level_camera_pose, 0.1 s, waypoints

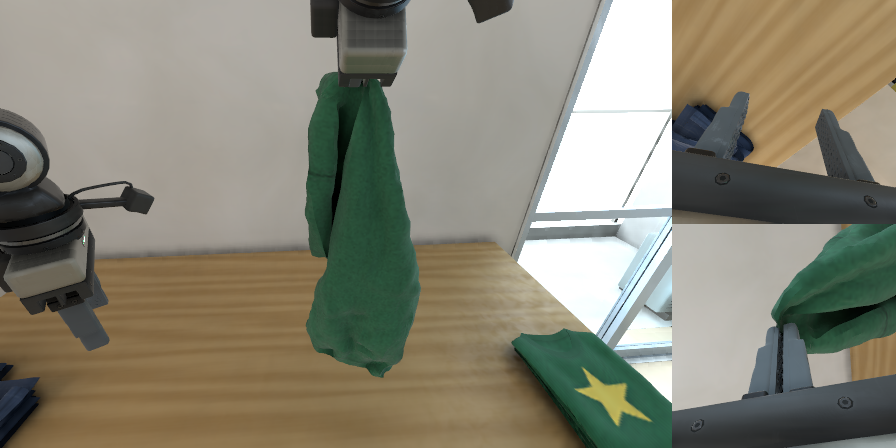R 18 2 366, -7 50 86, 4 87 -50, 2. L -295 266 254, -5 100 7, 56 9 -82, 59. Base. Head -5 28. Camera 548, 0 47 88, 100 0 0
R505500341493550586504587450002 L426566314495600507556509418059 B500500500 E500500

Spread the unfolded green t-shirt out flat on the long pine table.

R505500342493550586504586450001 E500499
